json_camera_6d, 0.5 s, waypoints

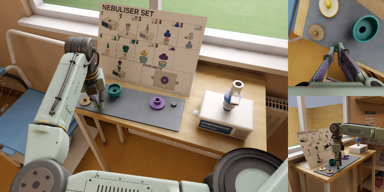R -170 26 772, 3 64 77, 99 -15 8, 9. Camera 647, -4 -64 -77
{"arm": {"position": [-0.170, 0.026, 0.772], "rotation": [-0.168, -0.753, 0.637, 0.985, -0.150, 0.082], "gripper": 0.009}}

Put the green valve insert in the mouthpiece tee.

{"arm": {"position": [-0.168, 0.017, 0.760], "rotation": [-0.168, -0.753, 0.636, 0.985, -0.150, 0.083], "gripper": 0.000}}
